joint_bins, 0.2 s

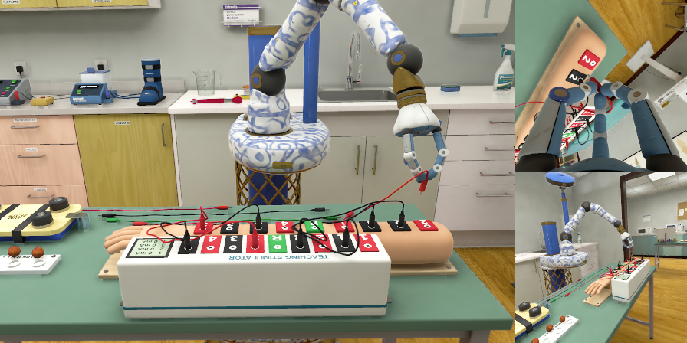R joints -44 34 -10 96 -14 25 37, 572 315 1001, 47 10 -88, 86 17 48, 6, tips 0 -15 147, 8 3 144, -8 2 143. Torso joints 582. Base. Camera 1356 -24 1297, -94 -1 -34, -1 100 -2

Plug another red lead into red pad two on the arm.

106 128 99 153 109 70 137 0 128 128 128 128 128 128 128 128 128 128 128 128 128
